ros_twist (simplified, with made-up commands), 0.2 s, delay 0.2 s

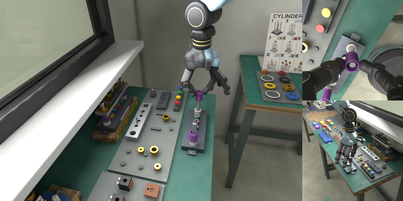R 735 -125 125, -3 -2 -100, -83 -55 4, 21, tips 0 -24 176, 30 95 176, 0 21 178, -30 95 176. Camera 611 511 561, 37 -71 -60, -90 -42 -7

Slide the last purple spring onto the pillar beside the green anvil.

twist: {linear: {x: 0.001, y: -0.001, z: -0.071}, angular: {x: 0.00, y: 0.00, z: 0.00}}
gripper: {position: 0.007}
thumb: {thumb_x: 0.000, thumb_y: 0.000, thumb_z: 0.000}
index: {index_x: 0.000, index_y: 0.000, index_z: 0.000}
middle: {middle_x: 0.000, middle_y: 0.000, middle_z: 0.000}
ring: {ring_x: 0.000, ring_y: 0.000, ring_z: 0.000}
